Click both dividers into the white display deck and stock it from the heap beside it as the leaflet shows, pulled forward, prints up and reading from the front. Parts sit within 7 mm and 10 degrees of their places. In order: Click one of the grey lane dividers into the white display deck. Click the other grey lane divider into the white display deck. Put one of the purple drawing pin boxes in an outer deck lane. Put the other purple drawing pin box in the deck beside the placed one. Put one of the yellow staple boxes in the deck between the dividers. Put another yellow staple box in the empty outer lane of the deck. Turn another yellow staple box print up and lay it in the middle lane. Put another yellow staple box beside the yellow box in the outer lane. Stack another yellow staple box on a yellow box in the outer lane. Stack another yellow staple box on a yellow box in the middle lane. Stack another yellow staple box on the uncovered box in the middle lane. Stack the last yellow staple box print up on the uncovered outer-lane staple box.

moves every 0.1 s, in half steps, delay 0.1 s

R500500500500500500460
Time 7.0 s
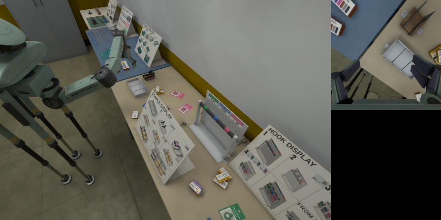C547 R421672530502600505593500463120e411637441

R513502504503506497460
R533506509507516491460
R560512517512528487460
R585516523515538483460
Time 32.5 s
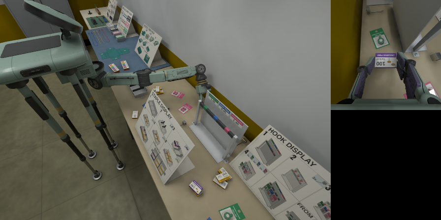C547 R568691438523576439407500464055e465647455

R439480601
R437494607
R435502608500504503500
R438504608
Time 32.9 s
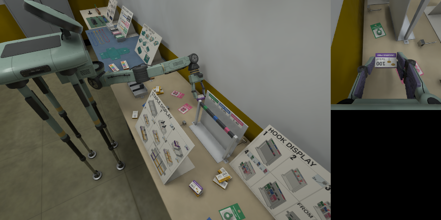C547 R554685460524575438406501465055e462637453

R435508611501504501500
R435512611500504500500
R439516604
R446518594500504503500
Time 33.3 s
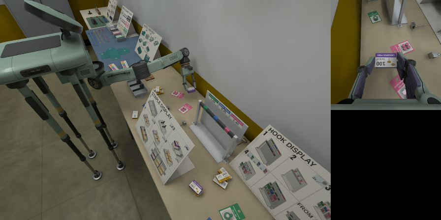C547 R541686483523575438406501467055e463635458

R457514572
R472510550
R484506526
hold
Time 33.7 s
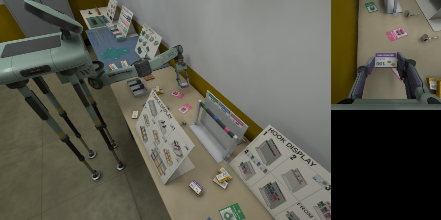C547 R533688495521575437405500468055e464636463

hold
hold
hold
B499500500
B491500500
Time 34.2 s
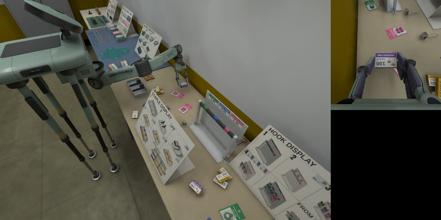C547 R532689497521575438405500468055e464636464

B478500500
B463501500
B451501499
B442502499
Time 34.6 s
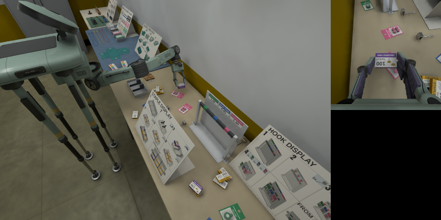C547 R523689492520575438405499468055e452636458

B440501500
B443501500
B450501500
B461501500
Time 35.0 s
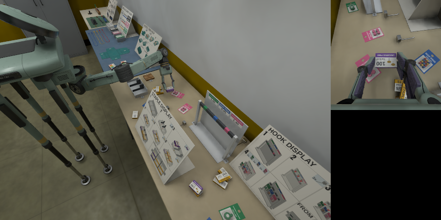C547 R502688482521575438405500468055e434636449

B476501500
hold
hold
hold
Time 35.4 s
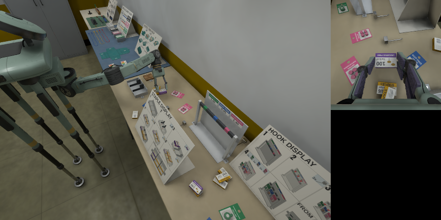C547 R491688477521575438405500468055e424636444

hold
hold
hold
R500504500
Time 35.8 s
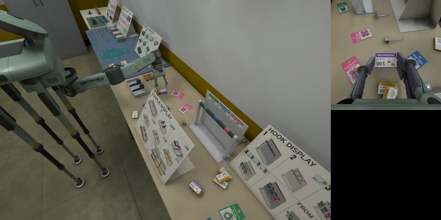C547 R492689477521575438405500468055e424636444

R500522497
R500544494
R501562493500502500500
R501566496
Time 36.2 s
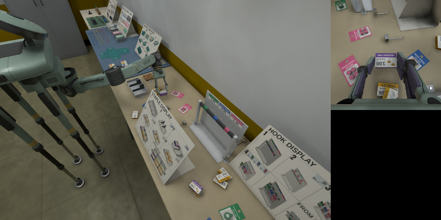C547 R492695476520575438405500469055e425640443

R500554500
R499538501
R500518500
R499506499500500500515
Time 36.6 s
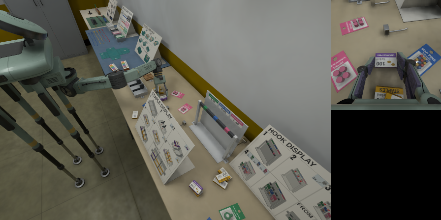C547 R492705476520575437405500469055e426644443

hold
hold
hold
hold
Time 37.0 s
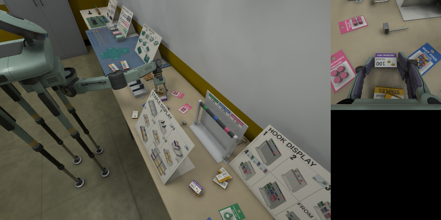C547 R492706476520575437405500469065e426644443

hold
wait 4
R501500501
hold
hold
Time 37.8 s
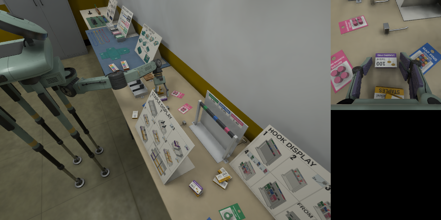C547 R492706476520575437405500469070e426644443

hold
R500480500
R500458500
R501430499501498501500
R501418499503494503490
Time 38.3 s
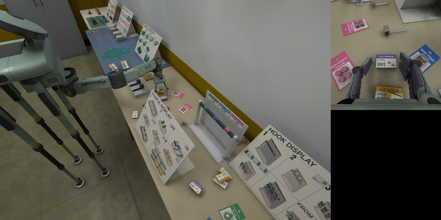C547 R492700476520575437405499469070e425640443

R499434499508478512500
R498458496513460525500
R500482494516448527500
R500498494517442529500
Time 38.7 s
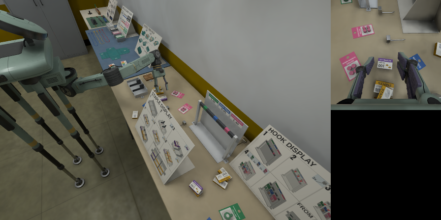C547 R492687476522582447414491450060e421634436

R498506496516440525500
R500506497517440520500
R500506497517438517500
R500506494515436513500
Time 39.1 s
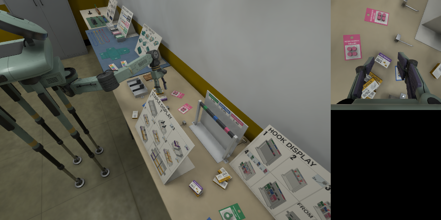C547 R492688475526591469446487417060e417635423

R500506494513434509500
R498506496513434506500
R498506496513434504500
R498506496511436499500
